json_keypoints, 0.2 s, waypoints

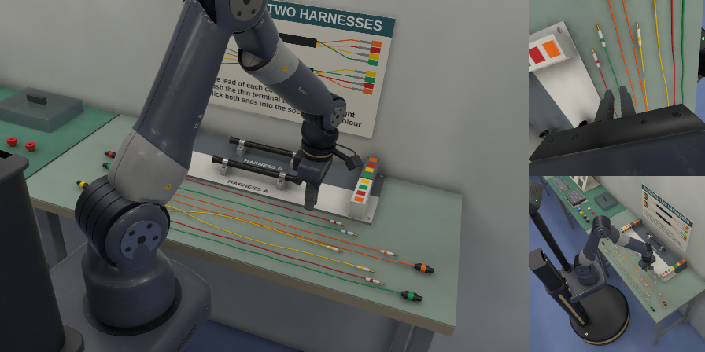R 448 -171 60, 1 0 -100, -100 -9 -1, 14. Base. Camera -381 -430 691, 76 34 -55, 44 -89 6
{"arm": {"points": [447.5, -171.5, 179.8, 465.2, -169.8, 59.9, 431.1, -172.9, 59.7]}, "base": [0.0, 0.0, 0.000]}

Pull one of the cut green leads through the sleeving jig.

{"arm": {"points": [446.8, -172.4, 179.7, 465.3, -170.8, 59.9, 431.2, -173.8, 59.4]}, "base": [0.0, -0.1, 0.000]}
